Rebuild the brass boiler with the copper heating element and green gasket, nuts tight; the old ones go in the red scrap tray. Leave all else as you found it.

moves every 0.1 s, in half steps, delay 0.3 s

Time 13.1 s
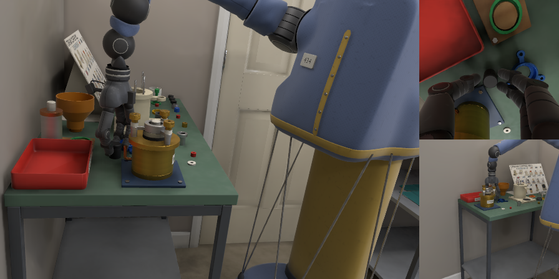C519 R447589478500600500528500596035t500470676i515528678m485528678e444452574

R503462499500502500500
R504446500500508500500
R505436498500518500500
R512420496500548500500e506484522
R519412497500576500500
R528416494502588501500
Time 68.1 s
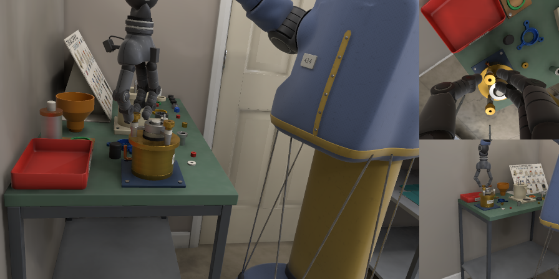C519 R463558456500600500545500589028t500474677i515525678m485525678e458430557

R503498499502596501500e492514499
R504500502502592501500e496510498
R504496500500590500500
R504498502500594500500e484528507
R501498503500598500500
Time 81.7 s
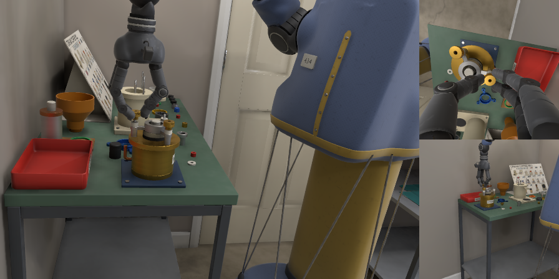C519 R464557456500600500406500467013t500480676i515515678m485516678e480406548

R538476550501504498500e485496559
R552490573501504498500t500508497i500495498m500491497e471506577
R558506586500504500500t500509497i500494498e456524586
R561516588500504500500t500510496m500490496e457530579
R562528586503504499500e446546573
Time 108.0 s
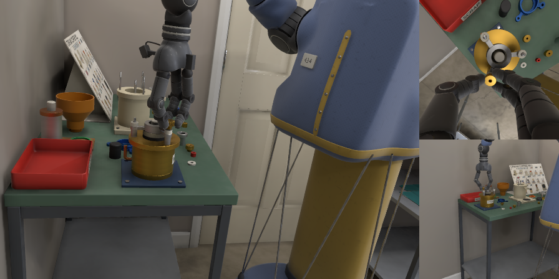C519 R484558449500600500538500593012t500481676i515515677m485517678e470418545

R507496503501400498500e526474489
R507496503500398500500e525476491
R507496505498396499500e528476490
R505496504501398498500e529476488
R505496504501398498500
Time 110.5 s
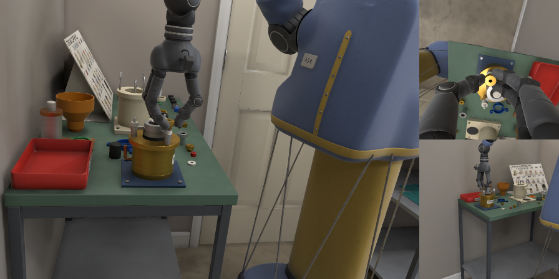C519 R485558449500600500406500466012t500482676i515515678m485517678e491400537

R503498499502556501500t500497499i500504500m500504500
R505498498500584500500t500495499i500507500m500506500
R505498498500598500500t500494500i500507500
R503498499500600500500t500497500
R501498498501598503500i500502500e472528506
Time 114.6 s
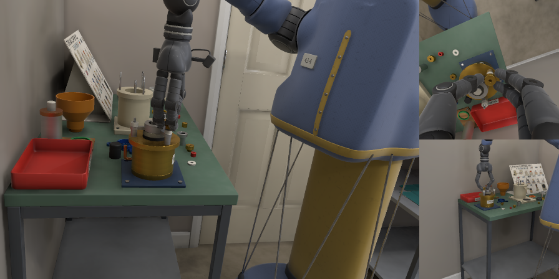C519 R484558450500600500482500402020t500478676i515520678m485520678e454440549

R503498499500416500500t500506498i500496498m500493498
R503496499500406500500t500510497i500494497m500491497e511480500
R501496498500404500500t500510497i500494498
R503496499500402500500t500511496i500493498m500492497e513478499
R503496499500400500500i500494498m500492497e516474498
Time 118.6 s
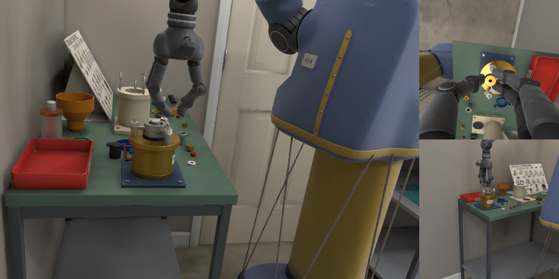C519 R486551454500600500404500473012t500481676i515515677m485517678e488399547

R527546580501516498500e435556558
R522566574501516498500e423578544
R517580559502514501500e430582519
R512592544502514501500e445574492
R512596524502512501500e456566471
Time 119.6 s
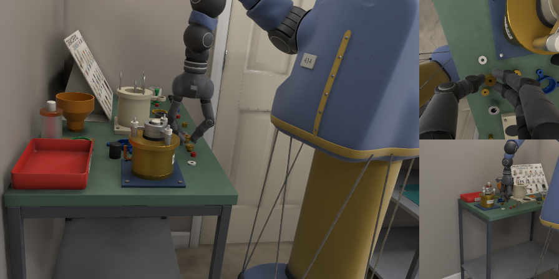C519 R495583489500600500400500502012t500481676i515515677m485517678e458428564

R503510499
hold
hold
hold
R503498499
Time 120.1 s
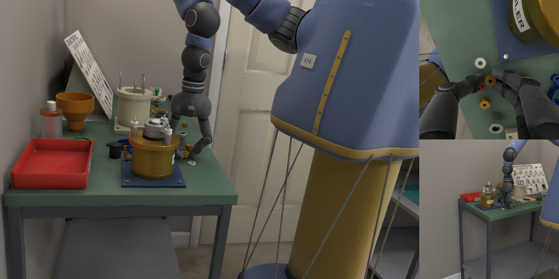C519 R495593490500600500400500502012t500481676i515515677m485517678e451440563

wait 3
Rt500506498i500497499m500495498
Rt500501500i500499500m500499500
Rt500499500i500501500m500501500
R503500499t500497500i500502500m500502500
Rt500496500i500504500m500504500
Rt500495500i500507500m500506500
Rt500494500i500507500m500506500
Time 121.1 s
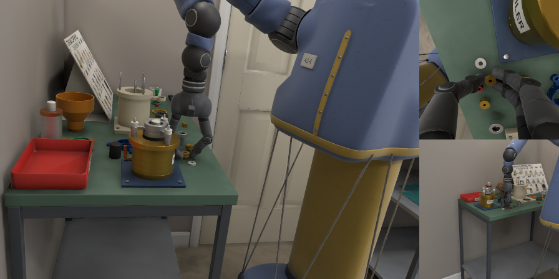C519 R495593489500600500400500502014t500480676i515516677m485518678e451440562

Rt500495500m500506500
R503492499t500496501i500503501
R503478499t500500501
R503466499t500503499i500498500m500498500
R503460499t500502500i500499500m500499500
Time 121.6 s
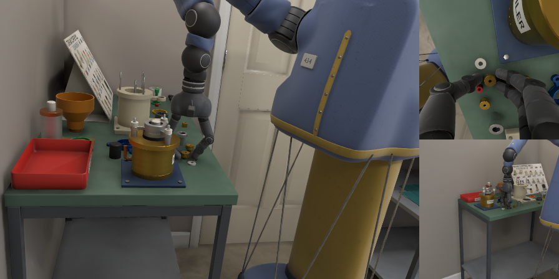C519 R495593489500600500400500502028t500473676i515523677m485524678e451441562

R503466499i500501500m500499500
R503480499i500501500
hold
hold
hold
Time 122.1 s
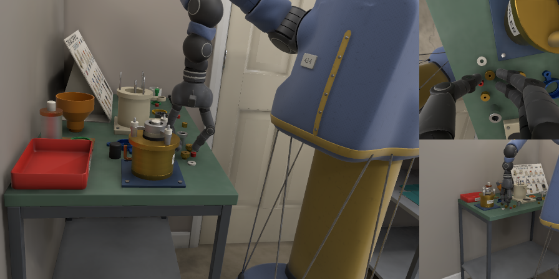C519 R495586489500600500400500502028t500474677i515524678m485525678e453436566

Rt500494502i500507502m500506502
Rt500477506i500525506m500520505
Rt500452505i500548504m500543505
Rt500444498i500548500m500546502
Rt500458494i500541495m500543496
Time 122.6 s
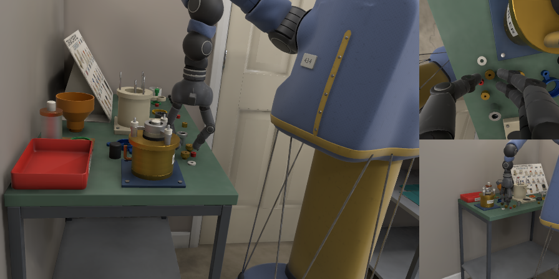C519 R495585489500600500400500502035t500471678i515528679m485528679e453435566

Ri500524494m500527494
Rt500494497i500512496m500515495
Rt500497498
Rt500501499i500499499m500499499
R503488499t500509500i500489500m500489500
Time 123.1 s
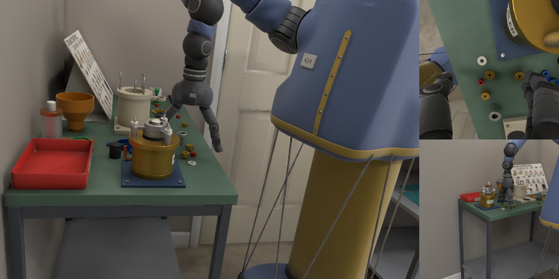C519 R495585489500600500400500502152t500410678i515588679m485587680e453435566

R503476499t500513500i500488500m500488500
R503468499t500511500i500488500m500489500e511478515
R503466499t500508500i500489500m500489500
R503466499t500506500i500489500m500489500
R503468499t500505500i500489500m500489500
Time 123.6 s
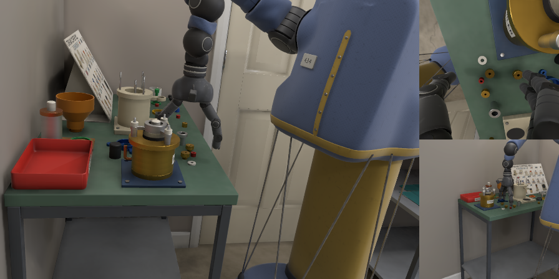C519 R495583489500600500400500502140t500418677i515580678m485580678e454434567

R502468501t500506500i500489500m500489500
R503466499t500507500i500489500m500489500
R503466499t500508500i500488500m500489500
R503468499t500509500i500488500m500489500
R503468499t500509500i500488498m500488498
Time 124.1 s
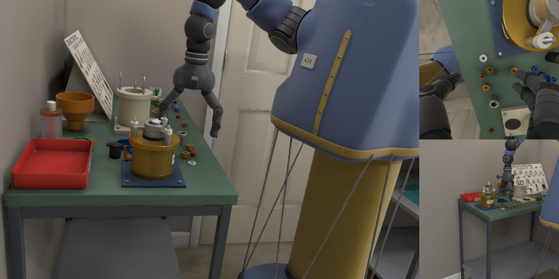C519 R495574489500600500400500502110t500430677i515562678m485562678e457428571

R503468499t500509500i500488492m500488493e512480513
R503468499500504500500t500509499i500488486m500488487
R502466496500508500500t500509499i500488484m500488484
R499470493500518500500t500510497i500490490m500489489
R493474486502528501500t500512490i500490496m500490495
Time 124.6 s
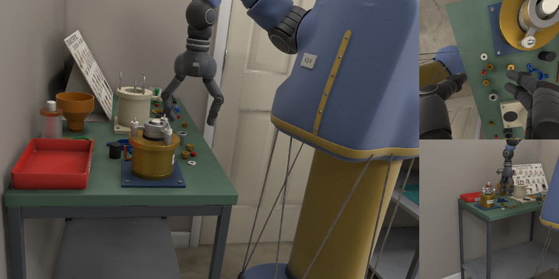C519 R495565489500600500400500503077t500443677i515542673m485543674e460423575

R488480482502530501500t500512485i500491499m500491499
R484484476500526500500t500512485i500494499m500494499
R484490476500524500500t500510491i500494499m500494499
R483492478500522500500t500507497i500495500m500495500e502502490
R484492476499520502500t500506500m500496500
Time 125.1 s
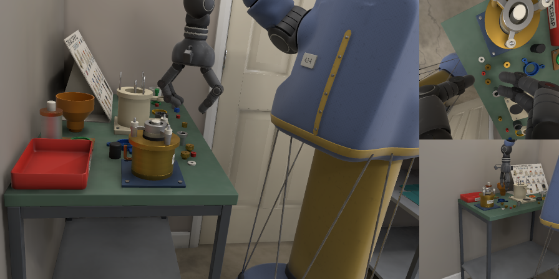C519 R492559486500600500403500523042t500461664i515526660m485526661e462420577

R484492476499520502500t500505500
R484494476500522500500t500508500
R484496476500522500500t500503499i500499499
R484498476499522502500t500501500i500500499
R484500476499522502500t500500499i500499500m500499500
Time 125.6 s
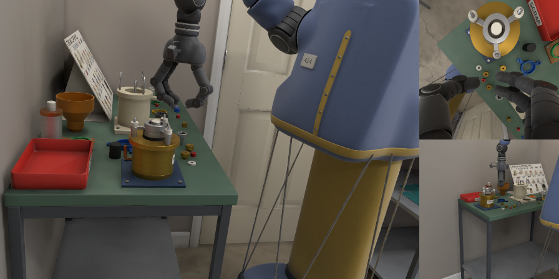C519 R487557480500600500409500542026t500473659i515521660m485521660e462420574

R484502476500526500500t500504499i500497499m500497499
R484504476500532500500t500501500i500500501m500499500
R490512483499530502500t500502501m500501501
R497520490501522503500m500502501e492514484
R502524496500514500500i500501500m500501500e491516485
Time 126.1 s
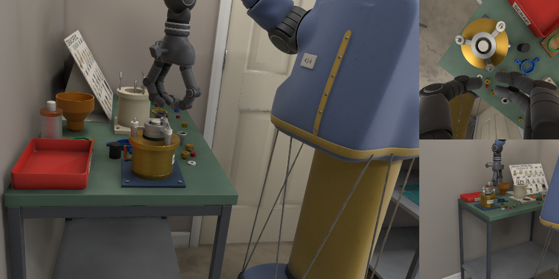C519 R482558474501600500422500562019t500477658i515519659m485519660e461423570

R503526497
R502526501
R502524501
R502512501
R503502499
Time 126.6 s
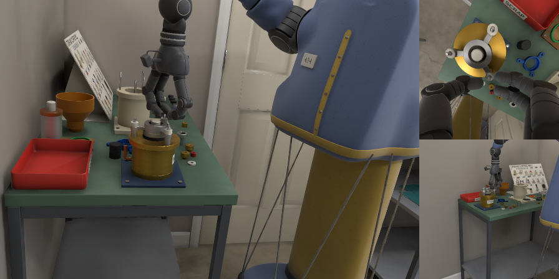C519 R481564472501600500432500573020t500478659i515520660m485520660e458427566

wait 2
Rt500503500i500497500m500498500
Rt500505500i500495500m500495500
Rt500505500i500495500
Rt500504500i500495500m500495500
Rt500498500i500499500m500495500
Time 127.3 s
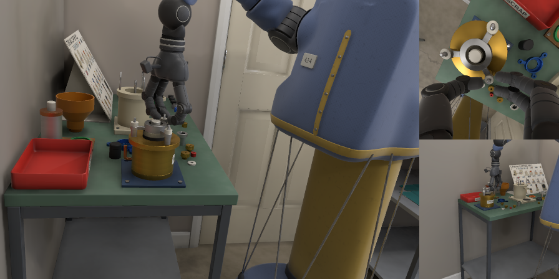C519 R480567472500600500432500573019t500479659i515520660m485520660e457429565

Ri500500499m500495500
Rm500495500
Rm500495500
Rt500502499i500499500m500500499
Rt500504498i500497499m500500499
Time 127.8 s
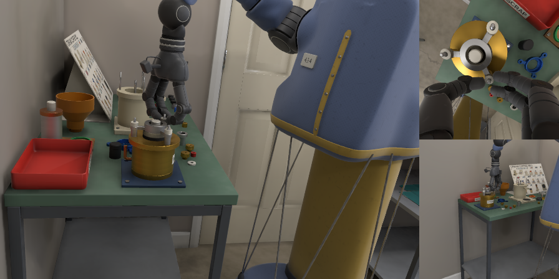C519 R480567472500600500432500573011t500481659i515516660m485512660e457429565

Rm500500499
R503488499t500503499
R503474499
R503466499
R504464500i500497499
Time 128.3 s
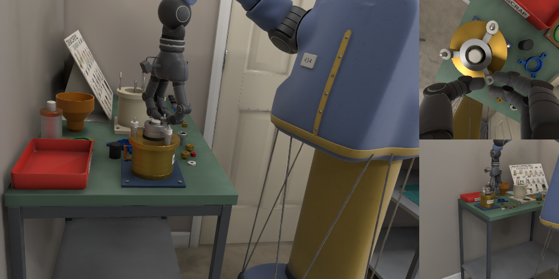C519 R480567472500600500432500573008t500482658i515516660m485510659e457429565

R510466497
R518472494
R535484488e513486484
R553496483e514490467
R567510478502498501500e507502456
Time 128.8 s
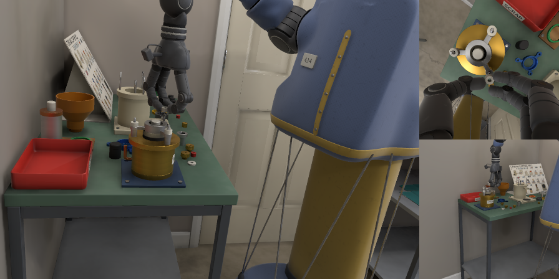C519 R481559472500600500432500573008t500482658i515516660m485509659e459425568

R577522475e503512445
R576534477500500500500e499520439
R572544478e495526438
R564556481e494536437
R553564483e493542439
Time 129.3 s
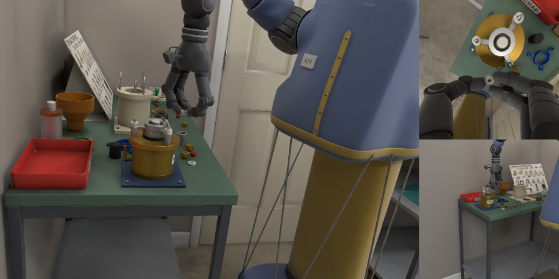C519 R495560467500600501431500572008t500482658i515516660m485509659e462423558

R542572487e489548443
R534576490
R524576495
R517574496
R512562498
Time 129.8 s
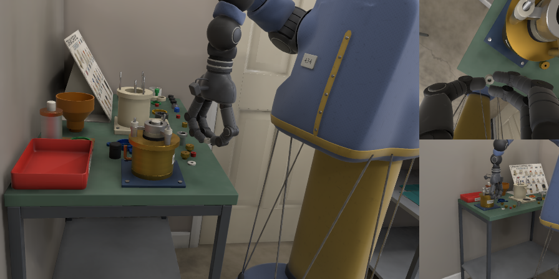C519 R510576462500600501431499573008t500482658i515516660m485509659e462432540

R506548500e489536478
R502534501
R502524501
R503514499
hold
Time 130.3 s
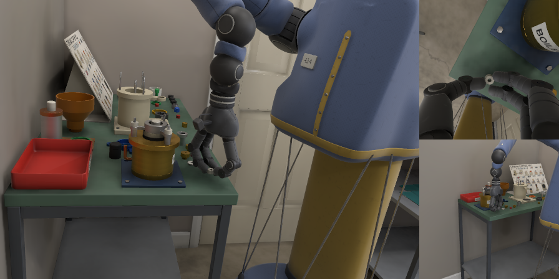C519 R514595461500600501431500573008t500482658i515516660m485509659e459445529

hold
R503498499
hold
hold
hold
hold
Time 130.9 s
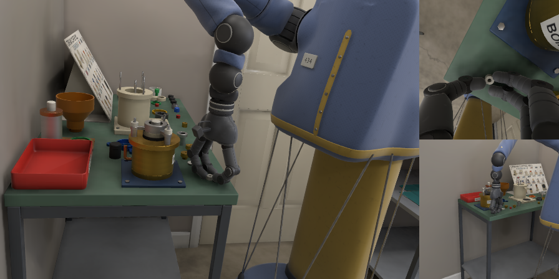C519 R514598461500600500431500573007t500483658i515516660m485509659e458448528

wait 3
Rt500501500
Ri500499500
R503500499t500499500i500501500m500501500
Rt500498500i500502500m500502500
Rt500496500i500504500m500504500
Rt500495500i500505500m500505500
Rt500495500i500506500m500509500
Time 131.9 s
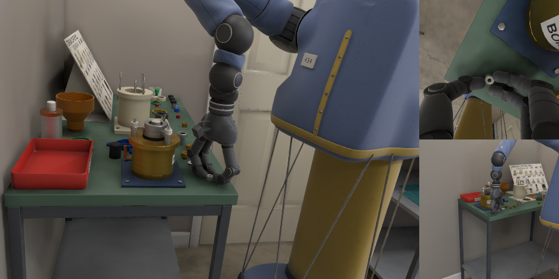C519 R514598461500600500431500573009t500482658i515516660m485509659e458448528

Rt500496501i500505501m500508501
Rt500497501i500504501
hold
R503498499i500502501
R503484499t500499501
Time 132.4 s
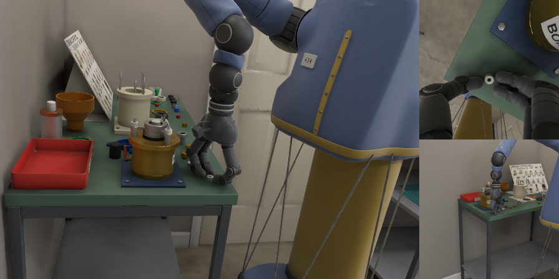C519 R514598461500600500431500573021t500477658i515522659m485519659e458448528

R502466501t500501500
R502454501500504500500t500504499i500498499m500499499
R500448500500512500500t500503500i500497500m500501500
R493432495500540500500t500501500i500499500m500499500e509462532
R481414488502572501500t500501500i500499500m500499500
R462398478502596501500t500500501i500499500m500500501
